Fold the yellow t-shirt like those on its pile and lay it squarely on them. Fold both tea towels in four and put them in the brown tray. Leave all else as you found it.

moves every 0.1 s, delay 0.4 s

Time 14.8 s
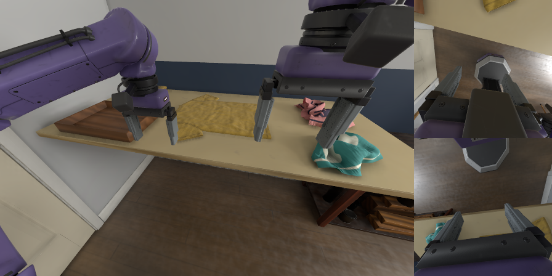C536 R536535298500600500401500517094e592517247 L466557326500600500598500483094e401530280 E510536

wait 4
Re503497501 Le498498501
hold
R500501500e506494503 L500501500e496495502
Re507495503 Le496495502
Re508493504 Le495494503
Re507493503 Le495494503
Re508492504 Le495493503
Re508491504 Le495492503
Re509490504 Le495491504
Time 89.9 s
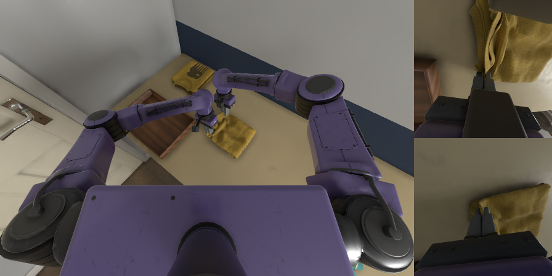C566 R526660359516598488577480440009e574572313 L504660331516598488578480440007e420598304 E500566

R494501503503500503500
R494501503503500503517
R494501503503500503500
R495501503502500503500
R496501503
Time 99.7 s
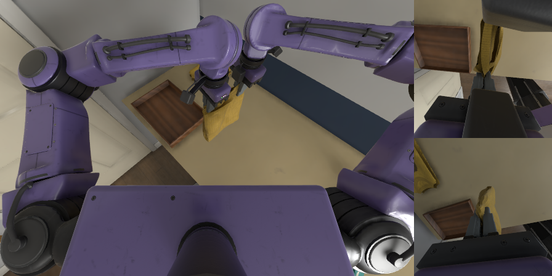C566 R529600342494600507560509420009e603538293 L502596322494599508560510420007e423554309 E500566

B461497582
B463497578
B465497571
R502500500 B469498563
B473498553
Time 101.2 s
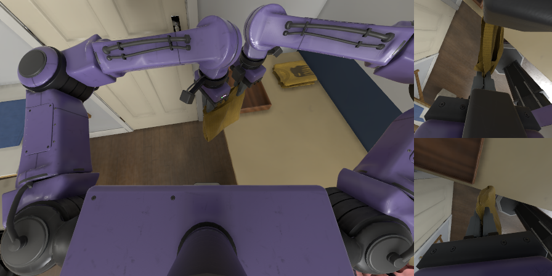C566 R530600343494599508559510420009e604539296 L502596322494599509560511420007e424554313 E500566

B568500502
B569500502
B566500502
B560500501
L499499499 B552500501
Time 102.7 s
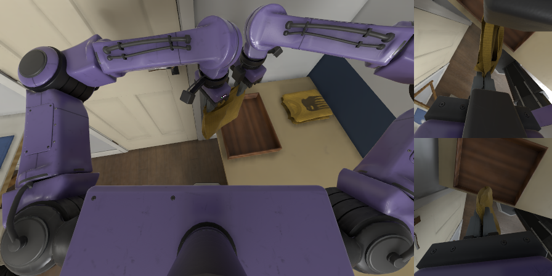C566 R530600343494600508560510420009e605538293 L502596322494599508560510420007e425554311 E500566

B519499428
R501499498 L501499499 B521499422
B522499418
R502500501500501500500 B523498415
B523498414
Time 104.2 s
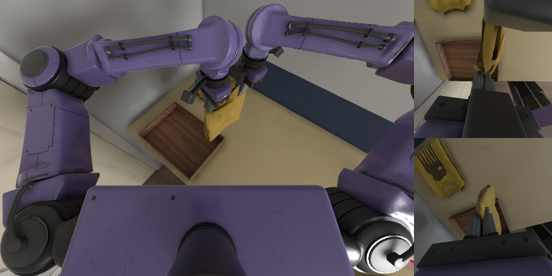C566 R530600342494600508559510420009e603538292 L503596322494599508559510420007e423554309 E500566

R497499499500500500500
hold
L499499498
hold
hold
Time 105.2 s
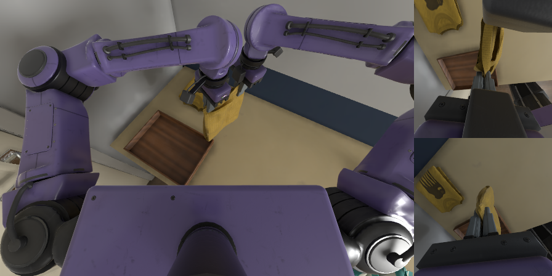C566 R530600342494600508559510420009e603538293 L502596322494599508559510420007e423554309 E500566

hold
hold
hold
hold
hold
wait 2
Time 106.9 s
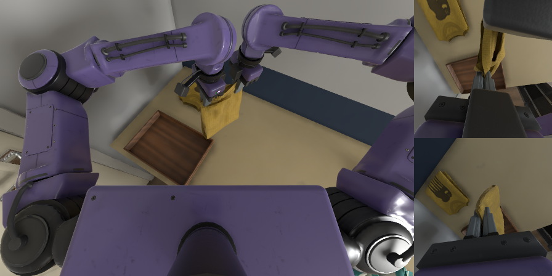C566 R527600347493599514551515415009e602538294 L499596330493599514550516415007e421555309 E500566

R490500521508513503500 L485500537509513503500
R490500522509513503500 L485500537509513502500
R490499521509513503500e491497503 L485500537508513502500e494524498
R491499521509514503500e486498506 L485500536508514503500e495525498
R491499521508514503500 L485500536508514503500e495525497
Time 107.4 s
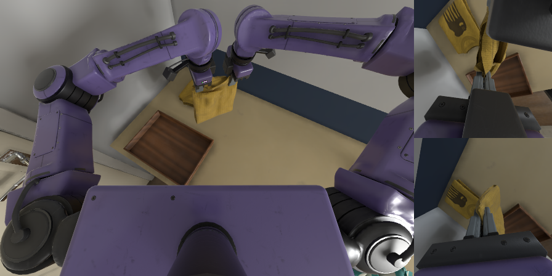C566 R523601357493596528530529409009e596536296 L492596347493596529529529409007e417566310 E500566

R491500522508514503500 L486500537509514503500e497524497
R492501524509513502500 L489501539510513501500e499524497
R493502526510512500500 L492502540510512500500e501524497
R494503527510512499500 L496503541510512499500e502521497
R494503528510512498500 L497504542510512499500e502518497
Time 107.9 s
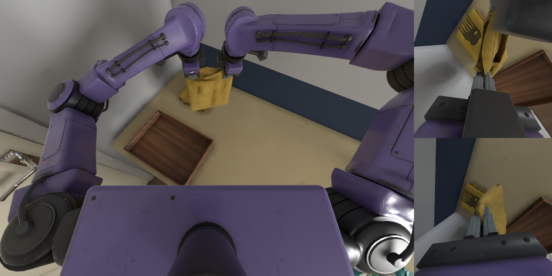C566 R519600366496592540512540409009e591535298 L486596361496592539512539409007e416574309 E500566

R495503528510512498500 L498504543511512498500e502514498
R494503528510512499500 L498503542511512498500e501511498
R494503528510512499500 L498502542511512498500e501510498
R494503528510512499500 L498502542511512498500
R495503528511512498500 L498503542511512498500e499499500
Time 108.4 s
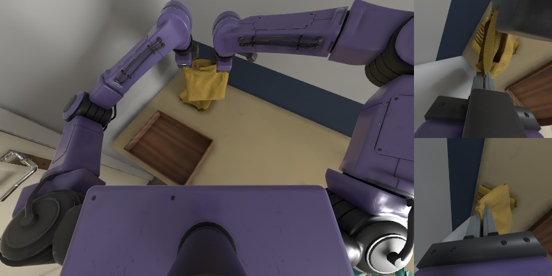C566 R516602377505585552495552415009e582534302 L482598379504586551495551414006e416583308 E500566

R495503527510512498500 L497503542511512498500e498496500
R495503527510512498500 L497502541511512498500e501496501
R495503527510511499500 L498502541510512497500e507500502
R498505525509510498500 L502503537509511497500
R501507524508508498500 L506506534508509497500
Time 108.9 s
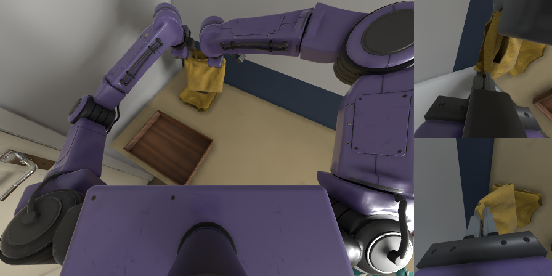C566 R513603390518576563481565427009e566537306 L481599399517576562481565426006e417585307 E500566

R504508523506507498500 L509507531507507497500
R505508523506506498500 L510507530506507497500
R505508522505506498500 L510507530506507497500
R505508521505506498500 L510507528505506497500
R504508516504505498500 L507506521504504498500
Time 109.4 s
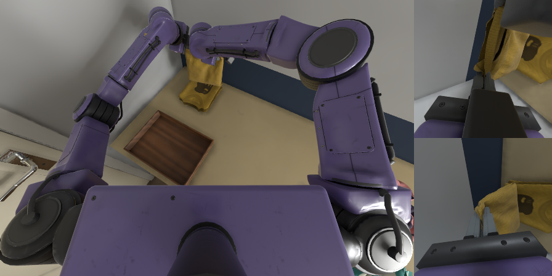C566 R513605400529568567474573437009e556542308 L481601414528568567473573437006e421585308 E500566

R503508510 L506506513
R503508505 L504506506
R503507503 L504506503
R502505502 L502504502
hold
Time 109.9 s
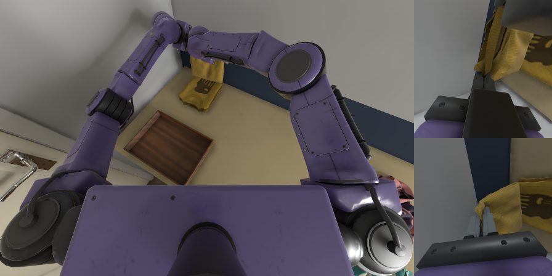C566 R515609409537563569471578445009e547551309 L484605425536563569471578444006e431583311 E500566

hold
hold
L501499499501500500500
hold
L500500500
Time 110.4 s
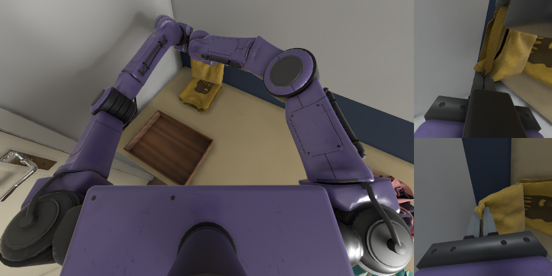C566 R515612411537562569471578445009e546554310 L485608427537563569471578445006e434582311 E500566

hold
hold
hold
R501499500
hold
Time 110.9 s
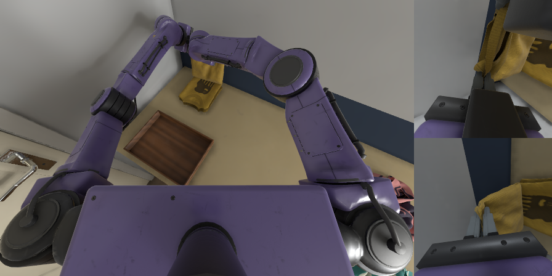C566 R515612411537562569471578445009e546554310 L485607427536562569471578445006e433583311 E500566

hold
R500500500
hold
hold
hold
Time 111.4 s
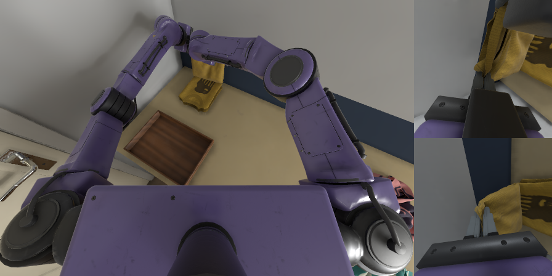C566 R516612411537562569471578445009e546554310 L485607427537562569471578445006e434582311 E500566

hold
hold
hold
hold
hold
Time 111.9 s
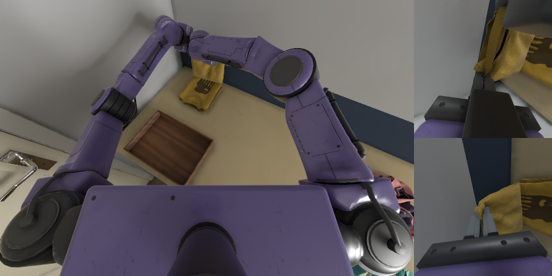C566 R516612411537562569471578445009e546554310 L485607427537562569471578445006e434582311 E500566

R503499505 L503499505
R506499511501500500500 L506499511501500499500
R509500516502500500500 L509498516502500499500
R509501516 L509500516502500499500
R507506511502500499500 L507505511502500499500
R503509505502500499500e499512501 L503510505502500499500
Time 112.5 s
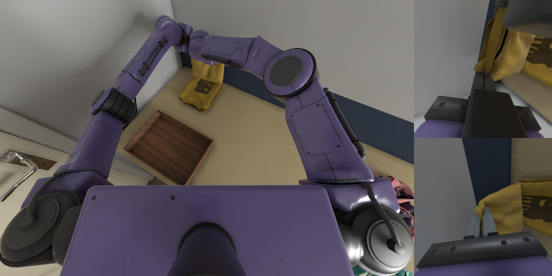C566 R516612411537562569471578445009e546555310 L485608427536562569471578445006e434582312 E500566

R500514501503500499500 L500514501503500499500
R498515499503500499500 L498516499
R498518497 L497517497502500499500
R497519494 L497519493
R496519492 L496520490
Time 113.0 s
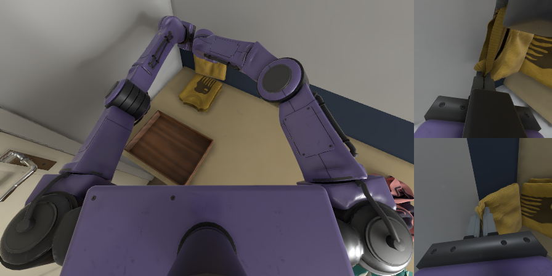C566 R518614417538560571472580447009e544561311 L488609433538560571472580447006e446577312 E500566

R495519491 L495520488
R495519490 L493520488
R494518489 L493519487
R494517488 L493518486
R494517487 L493518485e478518492
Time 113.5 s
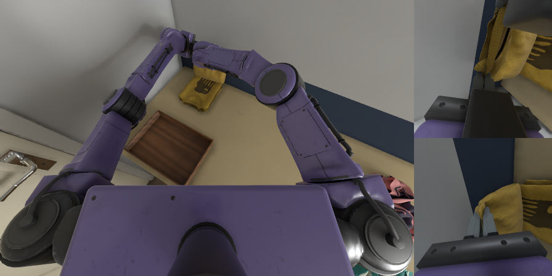C566 R518621415538558572473581449009e543563311 L487617430538558572473581449006e438585311 E500566

R494517487 L493518485e480518491
R493517487 L492518485
R493516486 L491518484
R492516485e498503500 L491518482
R492515484e499504501 L491518481
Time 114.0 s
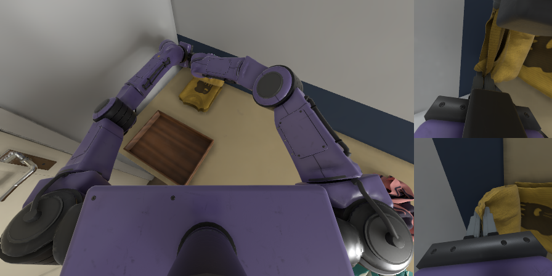C566 R515629411538558572473581449009e543564311 L484625425538558572473581449006e430591309 E500566

R491515484 L491518481
R491515484 L491517482
R492515484 L490517482
R492514483 L490516482e483512487
R492512484 L490515482
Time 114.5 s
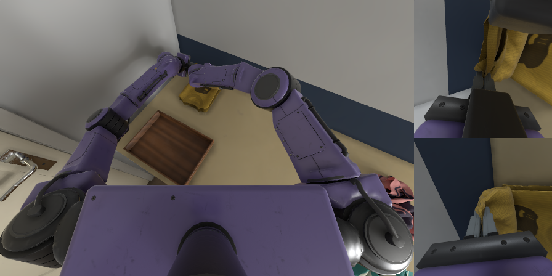C566 R512636405538558572473581449009e542565310 L481633418538558572473581449006e421597304 E500566

R492511484 L492514482
R492510485 L491513483
R492511484 L491513483
R492510485e499505500 L492512484
L494508489
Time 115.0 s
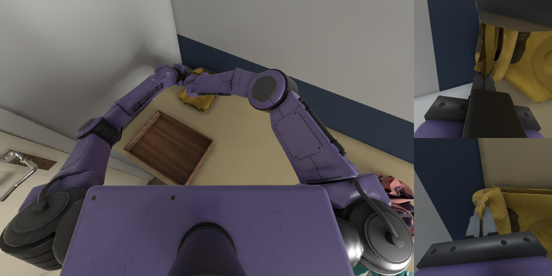C566 R508642397538558572473581449009e540566310 L476640410538558572473581449006e411603298 E500566

R498503495
hold
hold
L500500500
hold
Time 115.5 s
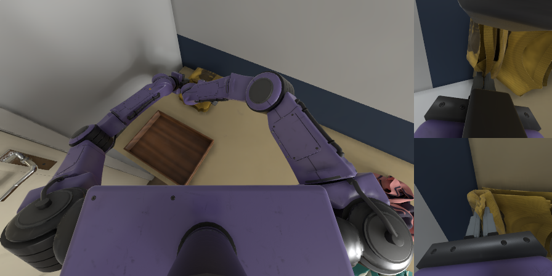C566 R505647391538558572473581448009e540567310 L473645404538558572473582449006e407605294 E500566

hold
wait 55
R496503494 L497504494
R493507488 L493508488e491507490
R491510482e499506500 L490512482
R491510482e502509502 L489512481
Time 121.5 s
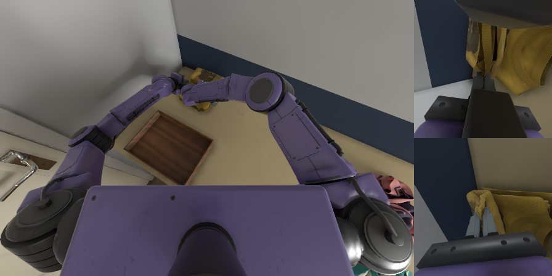C566 R505647391538558572473581448009e540567310 L473646403538558572473581449006e406605294 E500566

R492509485e502508500 L492511483
R494508488e500507500 L493509487
R495507490e498504499 L495508488
R495506490 L494507489
R494505490 L494506489
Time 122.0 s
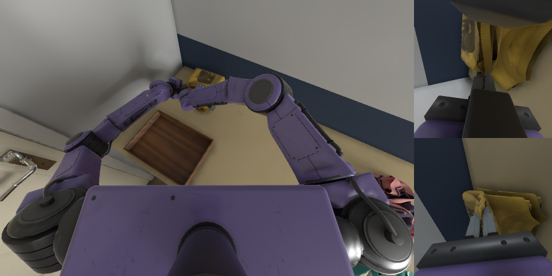C566 R502649386538558572473581448009e539568310 L470649398538558572473582449006e403607290 E500566

R495505491e499506500 L494505490
R497504493 L496504493
R499502497 L499503496
hold
hold
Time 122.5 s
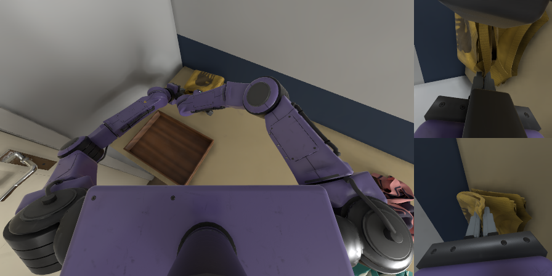C566 R500652381538558572473581449009e539570309 L467652393538558572473582449006e399609285 E500566

hold
hold
hold
hold
hold
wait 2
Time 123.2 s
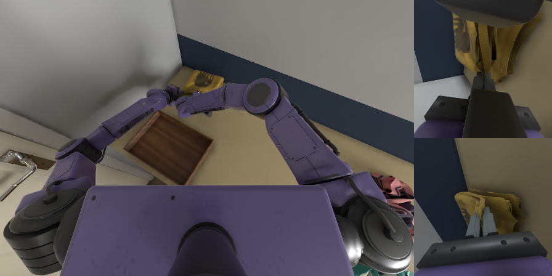C566 R499653380538558572473581448009e539571309 L466653391538558572473581449006e397609284 E500566

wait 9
R499500498
R498501496 L500500500
R497501495 L500501500
R498501495500500500510 L500501500500500500506
R499500496499500500504 L500501499499500500500
R499500498499500500509 L500500499498500501514
R500499499498500501500
R499499498498500501500 L499499499498500501500
R497499493497500502500 L497500494497500502500
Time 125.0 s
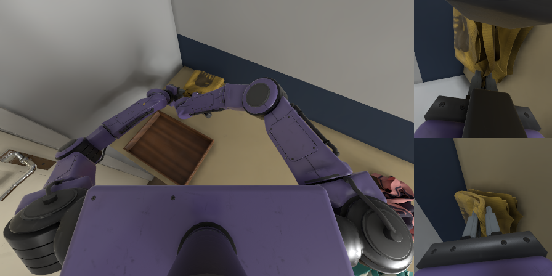C566 R498653378538559572473581448012e538571309 L466653391538558572473581449013e397609284 E500566

R493500487496500502500 L494499488496500502500
R490500482496500502500 L492500483495500503500
R489500481496500502500 L491499482495500502500
R489500480496500502500 L491500482495500502500
R490499481495500503503e503496501 L491500483496500502500
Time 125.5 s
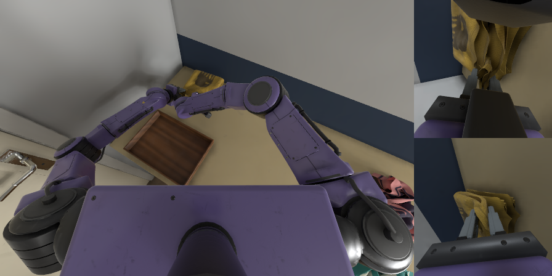C566 R498653377537561570471579446026e539570309 L466653390537561570471579446026e397608284 E500566

R490500481495500503500 L492500483496500502500e490495491
R493499481495500503505 L491499483495499503504e491496492
R501493478494497502500 L495492482493497503500
R511484475492493503503 L497484482492494504506
R519478472491491503500 L501478482491491504500
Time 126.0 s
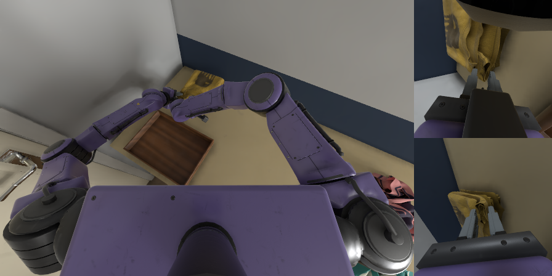C566 R493653369535567566469574441029e538568309 L462653383535567566469574441026e392605282 E500566

R523476470490490504503 L502477481490490504503
R523476470490490504500e546468501 L502476481490489504500
R522476471489490504503e549474499 L501476481490490504503e502493508
R522477471490490503500e550478496 L501476481490490504500e504494509
R521478472490490503500 L502478482491490504500
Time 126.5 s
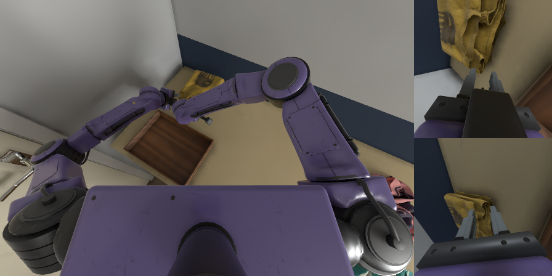C566 R496648359527575561471566431037e547560311 L460648375527575560470566431037e389602280 E500566

R516484480493493502500 L502483487493493503500
hold
hold
hold
hold
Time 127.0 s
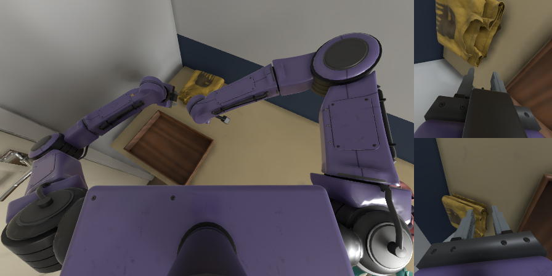C566 R505638346514584552479554419040e567548310 L460638367514584552479554419040e389599283 E500566

hold
R501500499
hold
L501500500
hold
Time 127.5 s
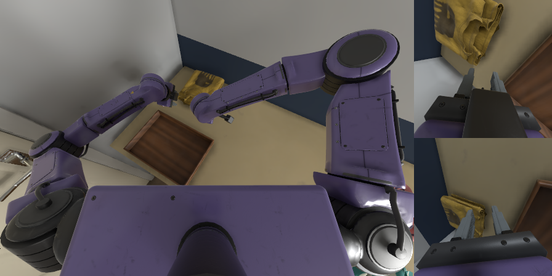C566 R506637345513585551480552417040e571546309 L461637366512585551480552417040e390598284 E500566

hold
hold
R496504509504503499500 L501504507504502498500
R491508519508505497497 L502508514508505496497
R486512526512507495500 L502512520512507495500
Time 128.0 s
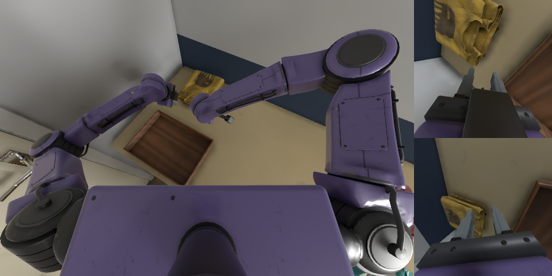C566 R506637345513585551480552417040e571546309 L461637366512585551480552417040e390598285 E500566

R484512527513508495500e460515504 L502512521513508495500
R484511526513508495500 L502512521513508495500
R485511526513508496500 L504511520513509495500
R486511526513508496500 L504511520513509495500e501511492
R486511526513508496497 L504511520513509495497
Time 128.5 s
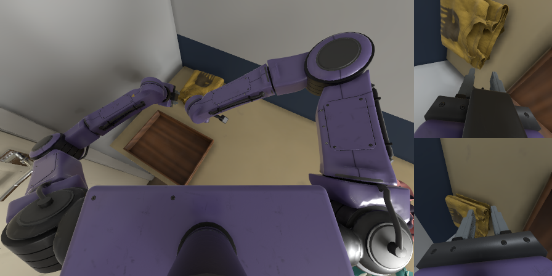C566 R503640351519580557477560424037e563548310 L462640371518580557477560423037e389599283 E500566

R485511526513508495500e463529495 L502511521513508495500
R485510525512507496500e469533495 L502510519513507495500
R490507517509505497500e480526496 L502508513509505497500
Re490514498 L502504506505503498500
hold
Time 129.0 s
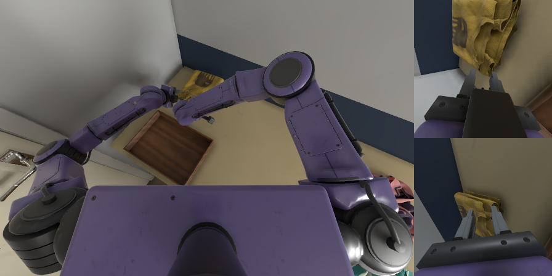C566 R496645363533565569473576441034e543559310 L463645380533565569473576441034e390604280 E500566

hold
hold
hold
hold
hold
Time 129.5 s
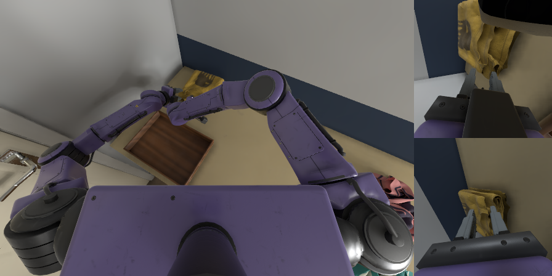C566 R494647368538558572473581449034e538565309 L464647384538558572473581449034e390605280 E500566

hold
R500500500 L500500500
L499500501
hold
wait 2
R502504504e501506501 L503504503
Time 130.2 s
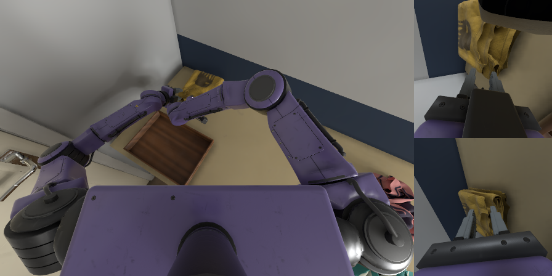C566 R494647368538558572473581449034e538565309 L463647384538558572473581449034e390605279 E500566

R503508508e504512502 L505508506
R504512511e505518502 L508511509e507503504
R505513512e505519502 L508511511e512505508
R504513512e502518501 L507511511
R504511512500500500500 L507510510
R505508512 L506508510
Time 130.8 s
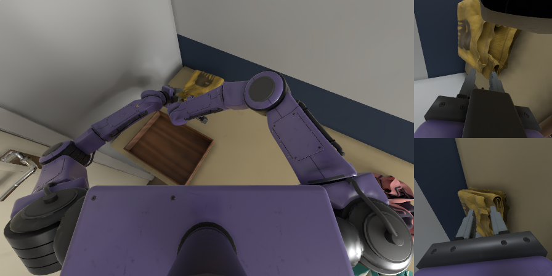C566 R494648369538558572473581449034e538567310 L464648385538558572473581449034e391606280 E500566

R506504512 L506504511
R506502511 L506502511
R506501511 L507501511
R506501511 L506501511
R506501512 L506500511
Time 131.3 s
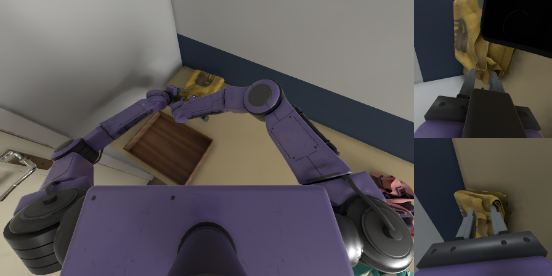C566 R496653375538558572473581449034e540573310 L467652390538558572473581449034e397608284 E500566

R507501512 L505501510
R506501511 L506501510
R505501508
L502500504
R501500501
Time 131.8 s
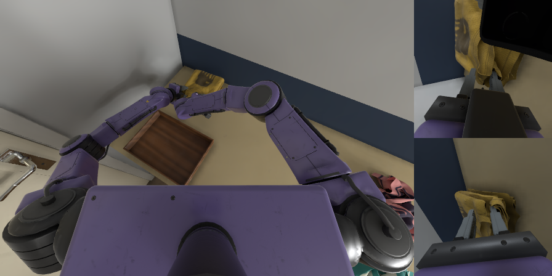C566 R498653380538558572473581448034e540574310 L470653395538558572473581448034e401608288 E500566

hold
hold
hold
hold
hold
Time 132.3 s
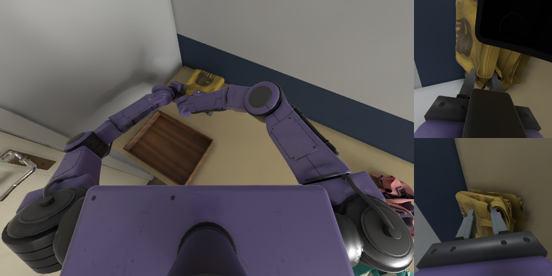C566 R500654382538558572473581448034e541575310 L471653397538558572473581448034e402608290 E500566

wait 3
R500500499500500500491 L500500499500500500491
R499500498500500500482 L499500498500500500490
R498500497 L498500497500500500490
R498500497 L498500497500500500492
hold
hold
